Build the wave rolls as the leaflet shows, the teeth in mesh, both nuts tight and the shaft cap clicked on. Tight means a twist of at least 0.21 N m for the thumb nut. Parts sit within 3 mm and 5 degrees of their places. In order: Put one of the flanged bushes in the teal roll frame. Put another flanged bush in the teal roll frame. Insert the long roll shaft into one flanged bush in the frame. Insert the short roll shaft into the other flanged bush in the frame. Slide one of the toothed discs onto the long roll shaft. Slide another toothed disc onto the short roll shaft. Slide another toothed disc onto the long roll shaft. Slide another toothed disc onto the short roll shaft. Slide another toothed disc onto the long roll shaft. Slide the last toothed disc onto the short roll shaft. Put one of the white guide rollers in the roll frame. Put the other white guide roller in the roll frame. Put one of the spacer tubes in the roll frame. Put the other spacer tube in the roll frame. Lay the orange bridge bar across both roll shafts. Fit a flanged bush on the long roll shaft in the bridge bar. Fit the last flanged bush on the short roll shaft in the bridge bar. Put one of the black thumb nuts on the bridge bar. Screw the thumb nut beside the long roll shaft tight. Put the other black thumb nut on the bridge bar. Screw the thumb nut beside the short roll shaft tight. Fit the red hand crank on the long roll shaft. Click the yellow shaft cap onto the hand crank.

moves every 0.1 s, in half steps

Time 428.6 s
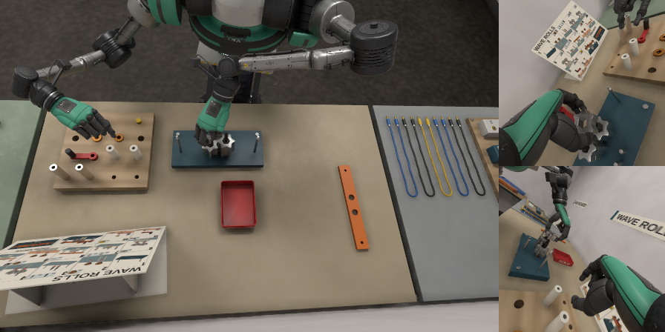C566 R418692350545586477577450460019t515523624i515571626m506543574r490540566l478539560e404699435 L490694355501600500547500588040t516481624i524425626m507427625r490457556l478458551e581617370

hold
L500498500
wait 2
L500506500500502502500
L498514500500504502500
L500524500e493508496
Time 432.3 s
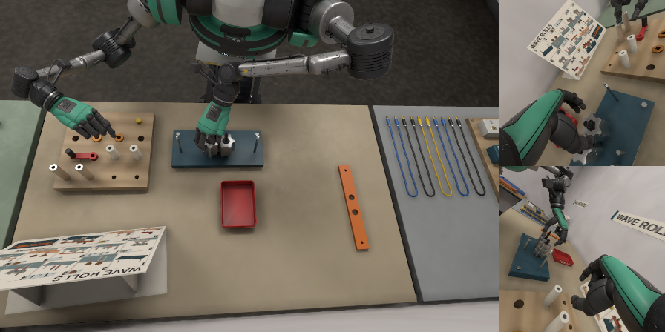C566 R418692350545586477577450460019t515523624i515571626m506543574r490540566l478539560e404699435 L489700355500600500548500588053t515487624i524419626m507420626r490460566l478461560e581619369

R500484500e502486500 Le494492499
R500474502e504474501 L500502500e492484500
R500466502e504464501 Le490480500
R500466502e504462501 L500502502e489482498
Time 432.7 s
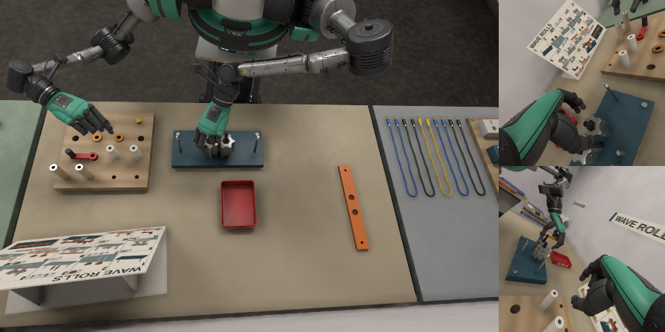C566 R418686350545586477577449460019t515523624i515571626m506543574r490540566l478539560e404695435 L489700355500600500548500588053t515487624i524419626m507420626r490460566l478461560e579616369

R500466500e504462501 Le491482498
R500470500e502466501 L500498500e492484500
R500478500e502474501 Le494488499
R500486498e502484500
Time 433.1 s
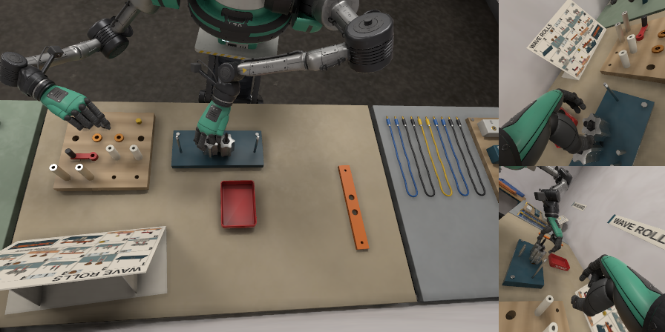C566 R418680350545586477577450460019t515523624i515571626m506543574r490540566l478539560e405688435 L489700355501600500548500588053t515487624i524419626m507420626r490460566l478461560e577613369

hold
R502500500
hold
hold
hold
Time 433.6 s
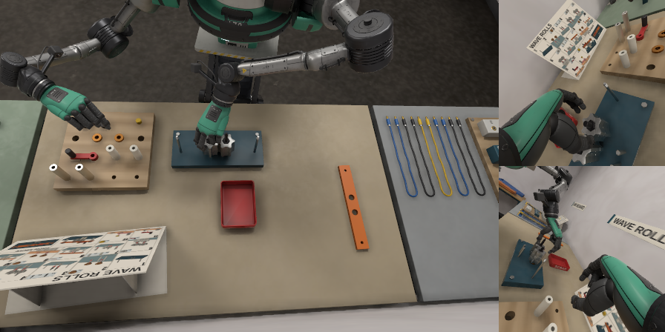C566 R418680350545586477577450460019t515523624i515571626m506543574r490540566l478539560e405687435 L489700355500600500548500588053t515487624i524419626m507420626r490460566l478461560e577613368

hold
L501498498 B499499500
L505498495 B498498500
L508498492 B497496500
L510498491 B495494500
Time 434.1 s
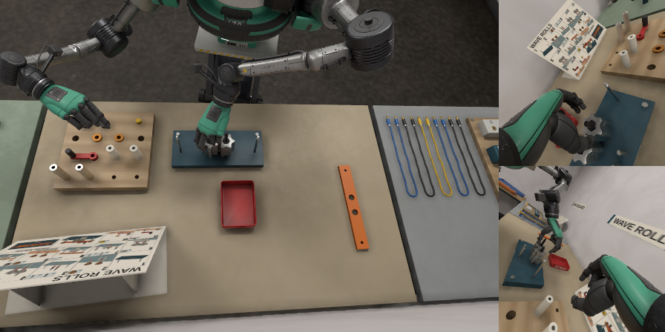C566 R417680351545586477577450460019t515523624i515571626m506543574r490540566l478539560e404687436 L490700354500600500548500588053t515487624i524419626m507420626r490460566l478461560e578612369

L512500489 B494493500
L511500487 B493492500
L516498482 B492491500
L520498479 B491490500
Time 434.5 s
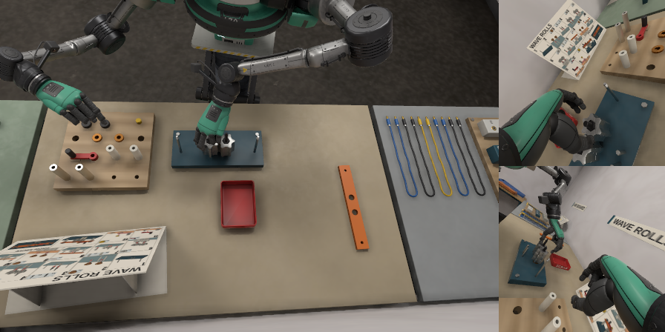C566 R414680354545586477577450460019t515523624i515571626m506543574r490540566l478539560e401687439 L490700355500600500548500588053t515487624i524419626m507420626r490460566l478461560e578613373

L520498479 B491489500
L520500479 B490488500
L519500477 B489488500
L521500476e514496507 B489487500
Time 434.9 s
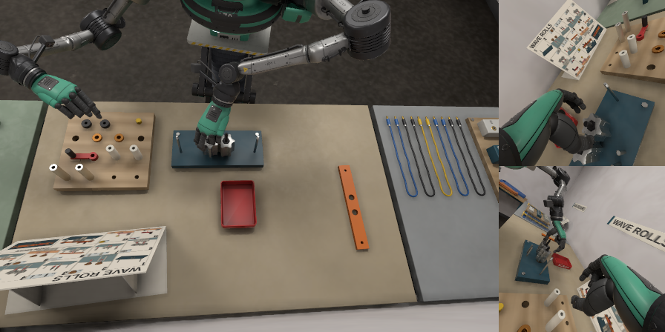C566 R410680359545586477577450460019t515523624i515571626m506543574r490540566l478539560e397687444 L490700355500600500548500588053t515487624i524419626m507420626r490460566l478461560e578613379

L523498476 B489487500
L522498474 B489487500
L521500474 B489488500
L521500476 B490488500
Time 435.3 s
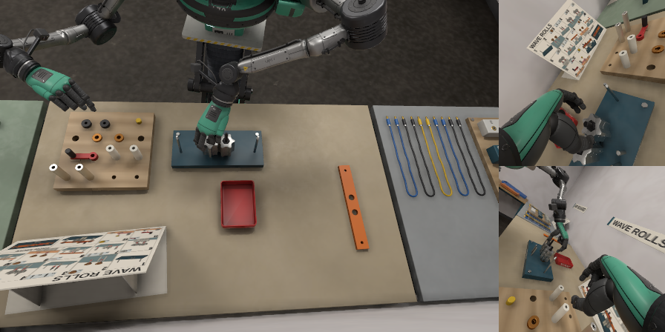C566 R405680364545586477577450460019t515523624i515571626m506543574r490540566l478539560e393687449 L489700355500600500548500588053t515487624i524419626m507420626r490460566l478461560e577613386

L520498479 B490489500
L520498479 B491489500
L516500482 B492490500
L515500484 B493491500
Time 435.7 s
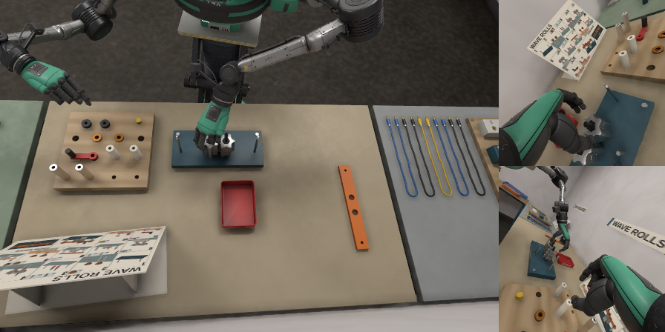C566 R401680368545586477577450461019t515523624i515571626m506543574r490540566l478539560e389687453 L489699355500600500548500588053t515487624i524419626m507420626r490460566l478461560e576613391

L513500486 B493493500
L512500489 B495494500
L508500492 B496495500
L506500492
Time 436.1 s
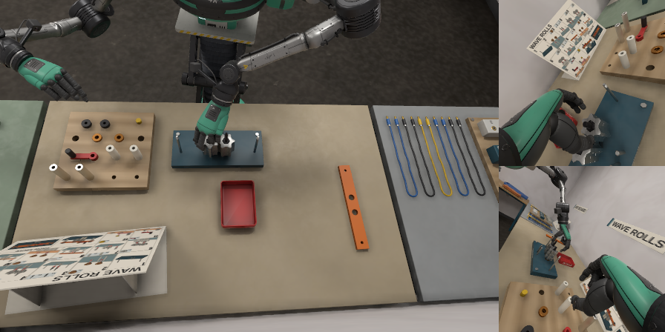C566 R399680371545586477577450461019t515523624i515571626m506543574r490540566l478539560e386687456 L489700355500600500548500588053t515487624i524419626m507420626r490460566l478461560e576614395

B499499500
hold
hold
hold
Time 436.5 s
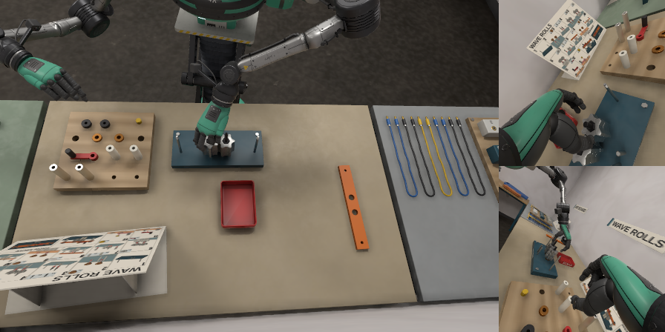C566 R399680371545586477577450460019t515523624i515571626m506543574r490540566l478539560e386687456 L489700354500600500548500588053t515487624i524419626m507420626r490460566l478461560e576614395

hold
R503494497500500502500t500497500i500502500 L500480500
R511488493501502504500 L504460499
R520488489503502505500 L520444491496504501500
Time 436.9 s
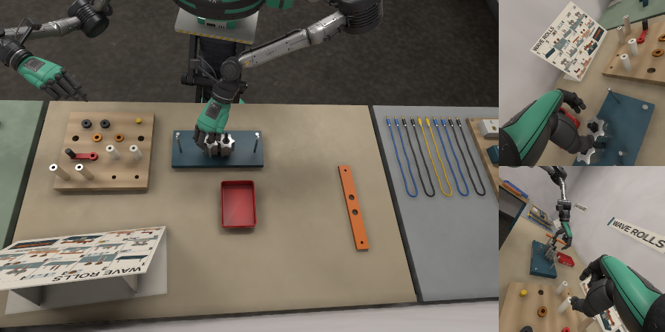C566 R400679370543587477577451460022t515521624i515573626m506543574r490540566l478539560e386686456 L490694354500600499548500588053t515487624i524419626m507420626r490460566l478461560e577612396

R527494483504502507500 L541438482495508503500e556492536
R534500477505504511500 L564442474491512506500e582516548
R539506474507506513500 L583450467488514509500
R545512473508506515500 L595460468486516510500e596544571
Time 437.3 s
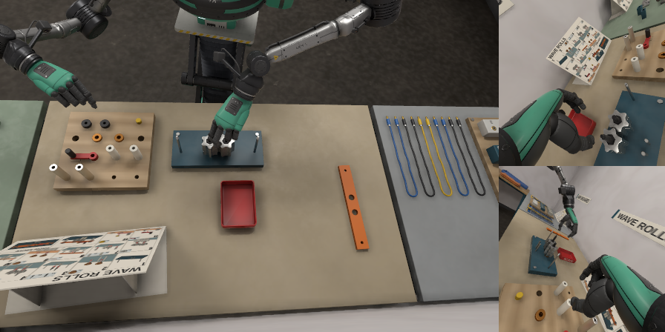C566 R407679365536591480580459455023t515520624i515573626m506543574r490540566l478539560e386685453 L504683348495600492555510583053t515487624i524419626m507420626r490460566l478461560e592614406

R546514470508504515500 L601466473486516510500e589550579
R548518468508506515500 L602474481486516512500e583556589
R545520466508506515500 L606476486486518512500e569562590
R546526468508506515500 L608482494488518511500
